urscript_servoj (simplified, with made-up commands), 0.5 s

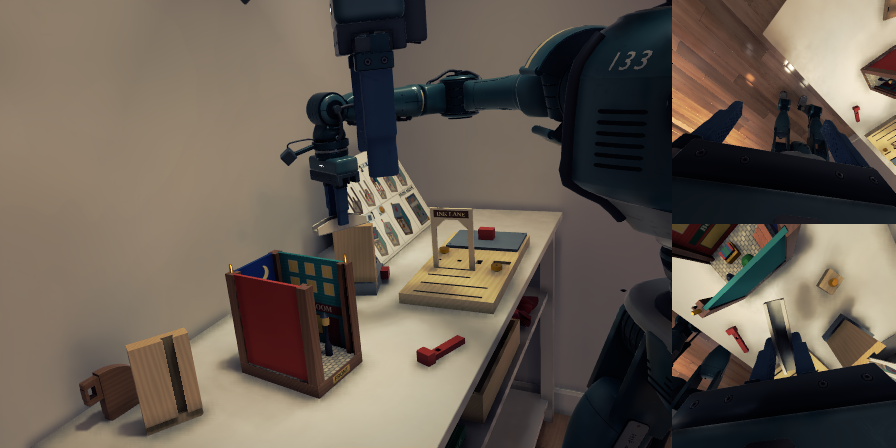R joints 79 72 -77 100 -92 92 -1, 440 -393 246, 0 1 -100, 49 -87 -1, 23. L joints 138 44 -111 102 -55 98 -126, 403 205 470, 0 0 -100, 0 -100 0, 110. Torso joints 444. Base. Camera 437 653 540, 1 -96 -28, -99 2 -11
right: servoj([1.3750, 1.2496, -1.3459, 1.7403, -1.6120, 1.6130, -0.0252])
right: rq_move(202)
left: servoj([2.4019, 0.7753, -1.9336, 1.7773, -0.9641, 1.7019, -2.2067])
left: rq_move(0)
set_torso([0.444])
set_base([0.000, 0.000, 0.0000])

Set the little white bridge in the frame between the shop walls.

right: servoj([1.4400, 0.8014, -1.3501, 1.3402, -1.6761, 1.6667, -0.3332])
right: rq_move(254)
left: servoj([2.4021, 0.7754, -1.9331, 1.7769, -0.9630, 1.7026, -2.2066])
